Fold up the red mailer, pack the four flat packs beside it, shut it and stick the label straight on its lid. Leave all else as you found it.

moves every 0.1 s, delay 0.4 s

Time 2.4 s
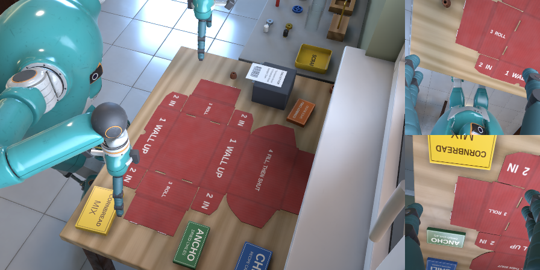C551 R452723390500600501509499600126t500425646i512574647m488574647e383683370 L501699498500600500491500400126t500575645i512426647m488426647e476656567

hold
B499501496
B498503485
B496506469
B493509455
B491512444
B491514436
B490515430
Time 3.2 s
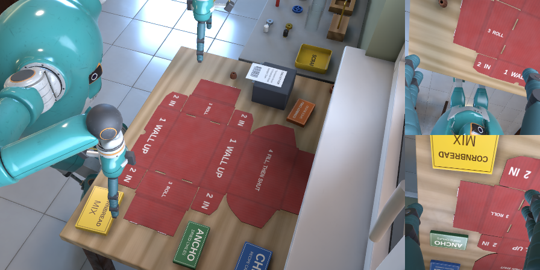C551 R448723389499600501512499599126t500425646i512574647m488574647e380683370 L501699495499600500488500401126t500575645i512426647m488426647e477656565

B490515428
B490514430
B491513437
B493511446
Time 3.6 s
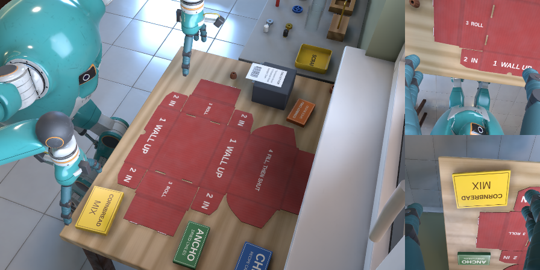C551 R422723385500600501530499595126t500425646i512574647m488574647e355683377 L493699480500600500471500404126t500575645i512426647m488426647e482656554

B494509457
B496506470
B498503486
hold
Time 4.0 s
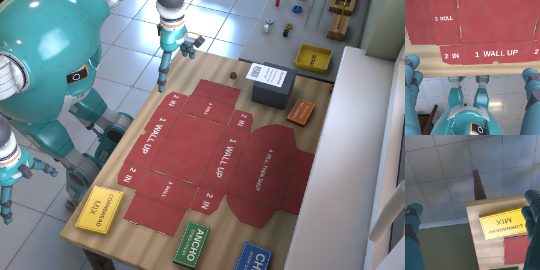C551 R392723385500600501548499587126t500425646i512574647m488574647e324683391 L481699464500600501452500412126t500575645i512426647m488426647e485656538

hold
hold
hold
hold
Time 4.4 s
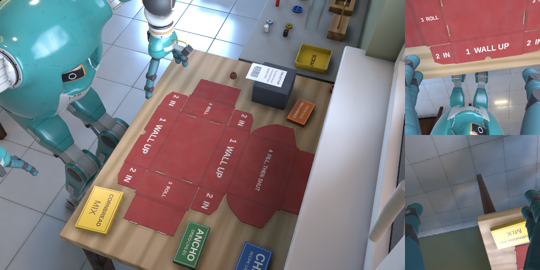C551 R382723386500600501555499584126t500425646i512574647m488574647e311683400 L476699458500600500446500416126t500575645i512426647m488426647e486656530

hold
R501501501501499499500
R503501503502498498500
R504501505503497497500
R506502507504496496500
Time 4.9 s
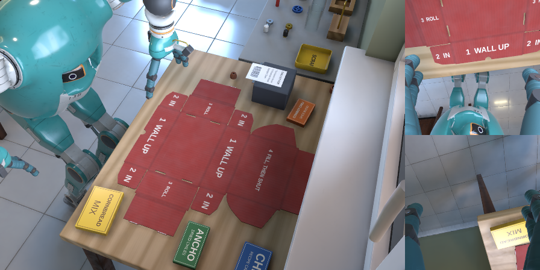C551 R382723386500600501555499584126t500425646i512574647m488574647e312683400 L477699458500600500446500416126t500575645i512426647m488426647e486656531

R508503509506495495500
R509503511507493494500e501506498
R511502513508492493500e500507498
R513502515509492491500e499507499
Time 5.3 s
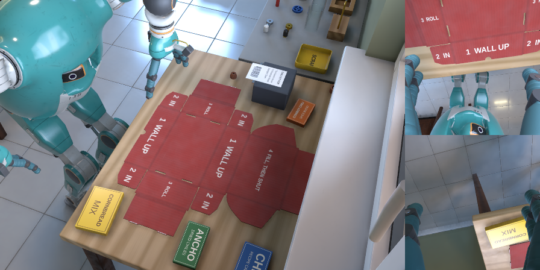C551 R384723388503600505552494585126t500425646i512574647m488574647e311683400 L477699458500600500446500416126t500575645i512426647m488426647e486656531

R515501517509491489500e499508499
R516499518510490488500e499510498
R518497519511490487500e499509498
R519495521512490485500e498509499
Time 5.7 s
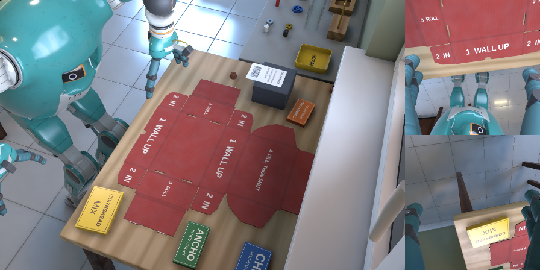C551 R388725394512598516541480589126t500425646i512574647m488574647e311685400 L477699458500600500446500416126t500575645i512426647m488426647e486656531

R520493522513490483500e498510499
R522490522513490481500e499512498
R523486521513491480500e501513497
R524482521514492479500e503514496
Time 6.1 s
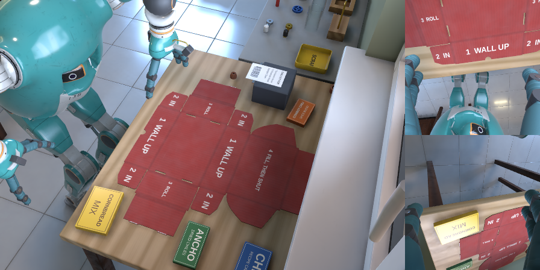C551 R396724402527590534522460589126t500425646i512574647m488574647e311689399 L477699458500600500446500416126t500575645i512426647m488426647e486656531

R525478519514493477500e503514496
R524474517514495476500e504515496
R524472514514496475500e504515496
R524469510515498475500e507514495
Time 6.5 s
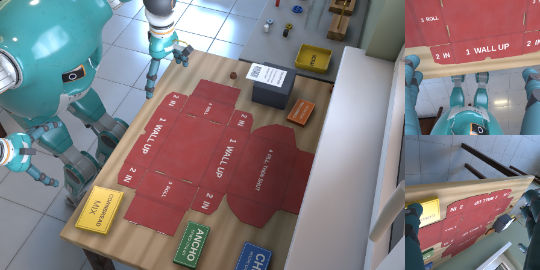C551 R407718412544571555495440580126t500425646i512574647m488574647e311694398 L477699458500600500446500416126t500575645i512426647m488426647e486656531

R524467505515500475500e506515495
R524466501515502476500e508516494
R524466496515505477500e511517494 Le500500500
R525467491516507478500e512517494
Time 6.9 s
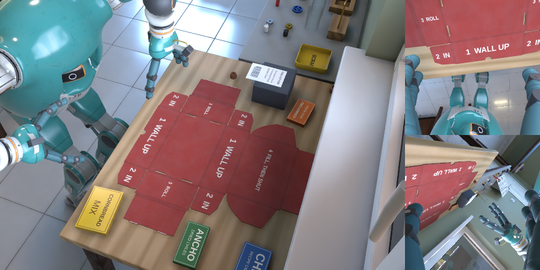C551 R418705420559538571465432565126t500425646i512574647m488574647e313700396 L477699459500600500446500416126t500575645i512426647m488426647e486656531

R526470487516509480500e515517493
R527474483515511483500e516515493
R528478480515512487500e517512493
R530484478515513490500e519513493
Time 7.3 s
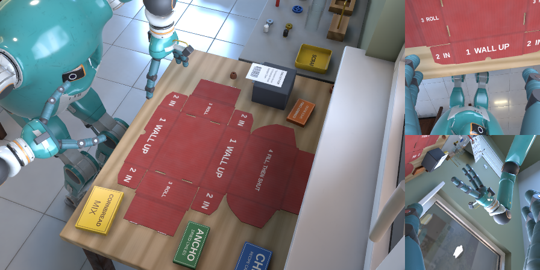C551 R429689419569498572444435552126t500425646i512574647m488574647e317706393 L477699458500600500446500416126t500575645i512426647m488426647e486656531

R532491478514514494500e521511493
R535498479513514498500e521509493
R537506482511513502500e524507493
R539513485509512506500e525505493
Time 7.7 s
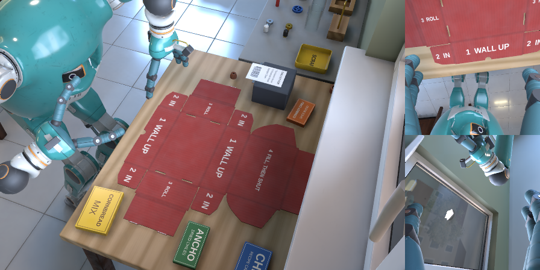C551 R442677411575466556437438547126t500425646i512574647m488574647e324712390 L477699458500600500446500416126t500575645i512426647m488426647e486656531

R539519491507510509500e524504494
R539525497505508512500e525502494
R539530504503506515500e527500495
R537535510501504518500e525496495
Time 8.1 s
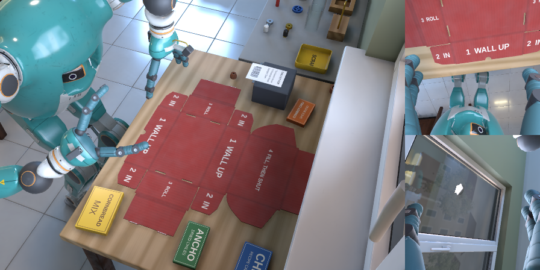C551 R458677402584457534446430546126t500425646i512574647m488574647e334716387 L477699458500600500446500416126t500575645i512426647m488426647e486656531

R533537516499501520500
R529541519497499521500e526493497
R525540520494498522500e527492498
R521540520493496523500e526488498
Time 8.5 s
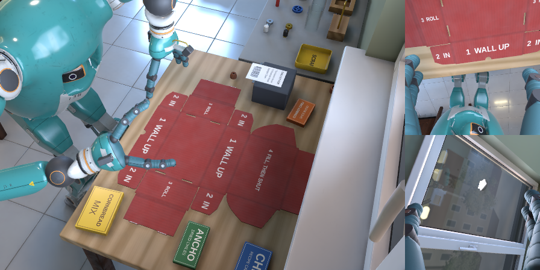C551 R476689402594473522466418546126t500425646i512574647m488574647e345717384 L477699458500600500446500416126t500575645i512426647m488426647e486656531

R517538516492495523500e524484498
R512535512491495523500e526486500
R509531508490495522500e526485501
R506528504490495522500e526483502
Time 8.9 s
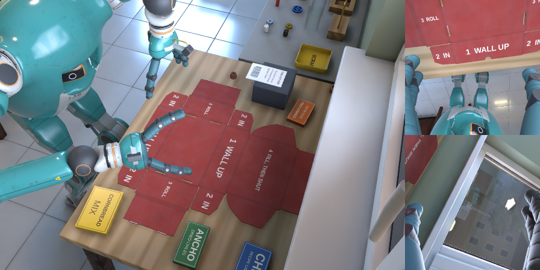C551 R488708411597506525492415552126t500425646i512574647m488574647e357714382 L476699458500600500446500416126t500575645i512426647m488426647e486656531

R502524500489496522500e525482503
R498518498489496521500e524480504
R495514497490496521500e523479505
R492509495490496520500e522479506
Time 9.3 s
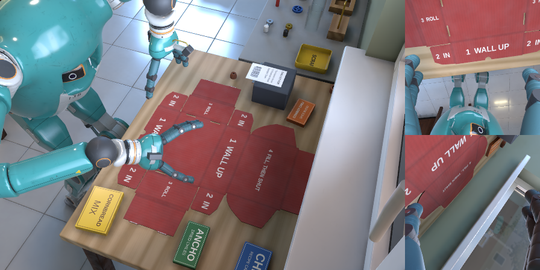C551 R493724416586541529515424564126t500425646i512574647m488574647e368708382 L476699458500600500446500416126t500575645i512426647m488426647e486656531

R490505494490495519500e520480506
R487502494491495518500e518480506
R486498494491496518500e515479508
R485492493491496516500e514478508
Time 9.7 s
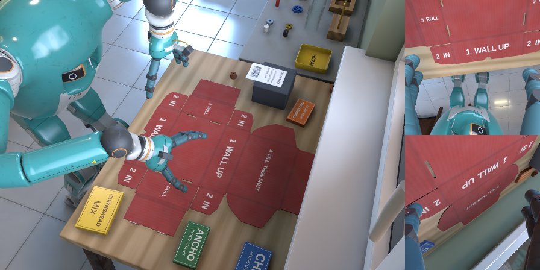C551 R491732415567570525531443576126t500425646i512574647m488574647e378700383 L477699458500600500446500416126t500575645i512426647m488426647e486656531

R484493494492496516500e511480508
R484490494493497515500e510481508
R484486494494497513500e509480508
R484486494495497512500e508481508
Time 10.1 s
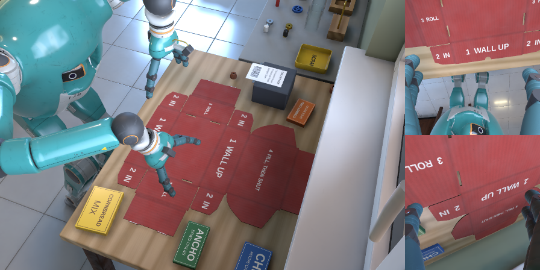C551 R485732411544588517538465586126t500425646i512574647m488574647e385691386 L476699458500600500446500416126t500575645i512426647m488426647e486655531

R485486494495498511500e507482508
R486487496496498510500e506486507
R487486496496498509500e505486507
R488487497497499508500e504488506
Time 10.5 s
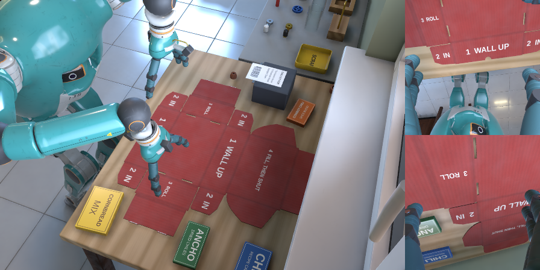C551 R477728408524597509539482590126t500425646i512574647m488574647e389682390 L476699458500600500446500416126t500575645i512426647m488426647e486656531

R490488497497499507500e503491505
R492491498498499506500e503492505
R493492498498499504500
R495494499499500503500
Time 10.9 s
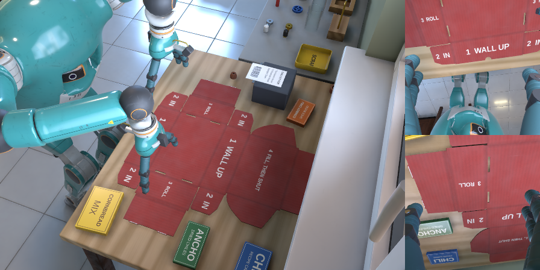C551 R471722406509600503538493592126t500425646i512574647m488574647e392675393 L477699458500600500446500416126t500575645i512426647m488426647e486656531

R497496499499500502500
R499498499
hold
R500500500
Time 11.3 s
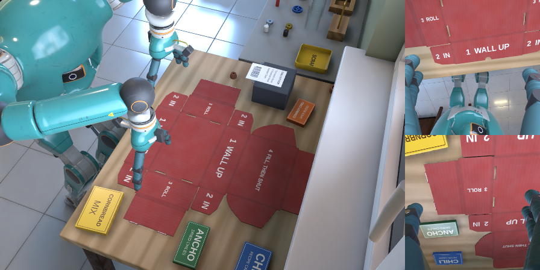C551 R467718405502600500537499593126t500425646i512574647m488574647e392672394 L477699459500600500446500416126t500575645i512426647m488426647e486656531

hold
hold
hold
hold
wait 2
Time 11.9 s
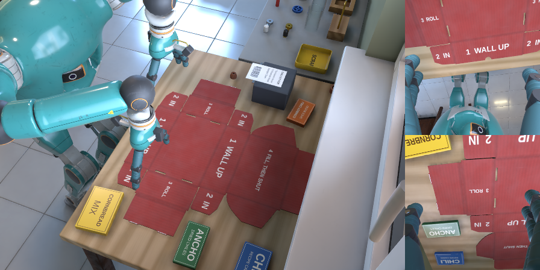C551 R467717404500600500537500593126t500425646i512574647m488574647e393671395 L477699458500600500446500416126t500575645i512426647m488426647e486656531

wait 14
R504503506t500505500i500495500m500495500 L508506503500499500500t500492500i500508500m500508500
R509506511 L516511505499498500500t500488500i500512500m500512500
R511508513t500504500i500496500m500496500 L520514506499498501500t500489500i500511500m500511500
R511508513t500504500i500497500m500497500 L520514506499498501500t500491500i500511500m500511500
R510507513t500507502i500494501m500494501e511499506 L519513506499498500500t500493500i500511500m500511500
R511507513t500501500i500498500m500498500 L519513506499498500500t500494500i500511500m500511500
R511507513t500508502i500494502m500494502 L519513506499498501500t500494500i500511500m500511500
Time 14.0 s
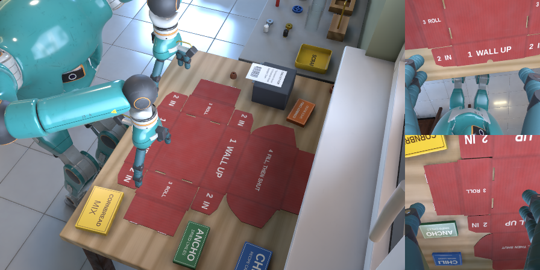C551 R468718407500600500537500593123t500429646i512569647m488569647e395672396 L480702460500600500447500415117t500568646i512434647m488434647e488657533

R510508512t500519502i500485502m500485502 L519514506499498501500t500494500i500511497m500511497
R510507512t500501500i500499500m500499500 L519513506499498500500t500493499i500511492m500511492
R510507513t500491497i500506498m500506498 L519513506499498500500t500492499i500512486m500512486
R510508513 L519513506498498500500t500491497i500512487m500512487
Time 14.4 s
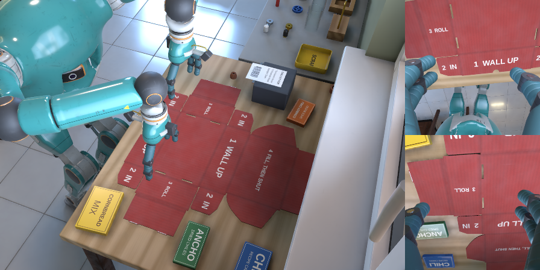C551 R473721412500600500537500593113t500434647i512565647m488565647e400672398 L488707462499600498450498414093t500558646i512447647m488447647e492661537

R510509512t500494498 L520513506499498500500t500491493i500504493m500504493
R510509511 L520513506499498500500t500491490i500503496m500503496
R510510512501500500500 L519513506499498501500t500488487
R509511511e510502507 L519513506499498501500t500488495i500503498m500503498
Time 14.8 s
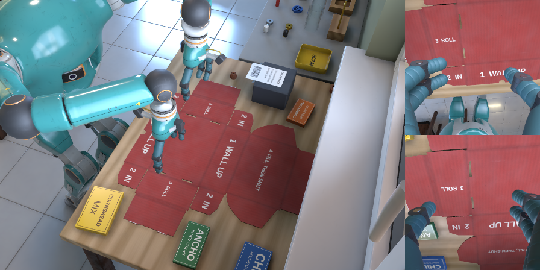C551 R477725418500600500537500593105t500439647i512561648m488561648e405673400 L497713465498600497452496412070t500549645i512463639m488463639e495665540

R508512510 L519513506499498500500t500502501i500501500m500501500
R507513509 L519513506499498500500t500502499
R507514508 L519513506499498500500t500500496e503505507
R506515507 L519514506499498500500t500496497i500502500m500502500
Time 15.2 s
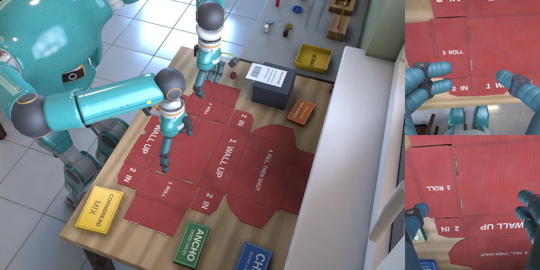C551 R482729423500600500537500593115t500433645i512565647m488565647e409675403 L505719467497600495455494411050t500536635i512469631m488469631e498669544

R505516506 L518514505498498500500t500491498i500508498m500508498
R503517504 L517516505499498501500t500500499i500501500m500501500
R503517503 L516517505499498500500t500501499i500497501m500497501
R502518503 L514518504499498500500
